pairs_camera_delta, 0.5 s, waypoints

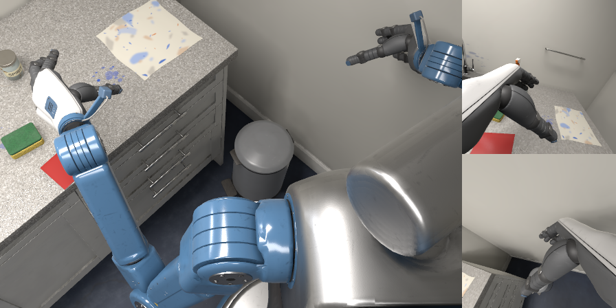R 358 -278 1227, -67 -3 74, 63 -54 56, 136, tips 21 -15 175, 30 148 177, 6 149 178, -18 150 173, -40 147 146. L -345 -188 1103, 18 -44 88, 89 45 5, 136, tips 21 15 175, 30 -148 177, 6 -149 178, -18 -150 173, -40 -147 146. Camera 2102, 4 -45 -89

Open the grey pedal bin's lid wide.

R: grip=-31 thumb thumb_x=+84 thumb_y=+81 thumb_z=-19 index index_x=+5 index_y=+41 index_z=-24 middle middle_x=+0 middle_y=+32 middle_z=-7 ring ring_x=-2 ring_y=+17 ring_z=-6 little little_x=-4 little_y=+6 little_z=-4
